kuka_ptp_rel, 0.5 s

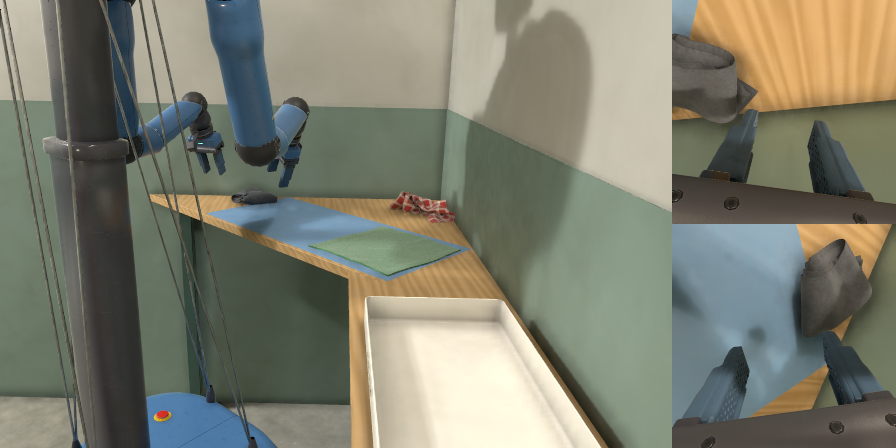R joints -29 16 90 19 -87 46, 499 105 909, 11 44 -89, 22 86 45, 68. L joints 19 -8 119 1 -89 -1, 442 339 903, 36 11 -93, -31 95 -1, 47. Torso joints 730. Base. Camera -634 -1099 1241, 73 62 -28, 65 -76 2

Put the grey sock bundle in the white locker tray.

R: PTP_REL {A1 -2.35, A2 2.46, A3 -6.75, A4 2.56, A5 8.36, A6 0.37}
L: PTP_REL {A1 4.62, A2 -4.32, A3 3.10, A4 -1.10, A5 3.57, A6 1.35}
